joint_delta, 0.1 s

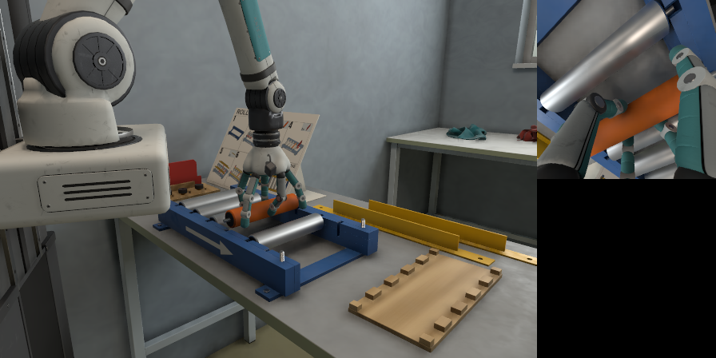R joints -37 28 129 1 23 -80, 378 241 84, 0 0 -100, -44 90 0, 53, tips 0 -12 145, 86 -28 146, 25 38 150, -25 38 150, -86 -28 146. Torso joints 732. Base. Camera 167 -577 378, 25 94 -26, 97 -26 -2

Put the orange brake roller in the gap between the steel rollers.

R505502499503499494485t500513492i500500500m496489498r505490497l500500500
